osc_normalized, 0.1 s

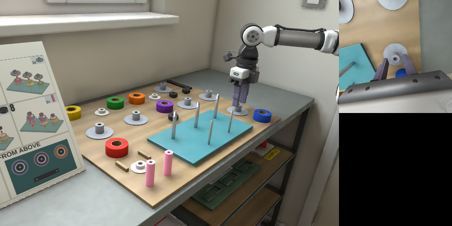R 603 -183 49, 0 0 -100, -1 -100 0, 40. Base. Camera 185 676 404, 59 -70 -41, -74 -67 7

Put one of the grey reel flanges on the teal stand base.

[0.000, -0.005, -0.046, -0.001, 0.001, 0.003, 0.77, 0.000, 0.000, 0.000]
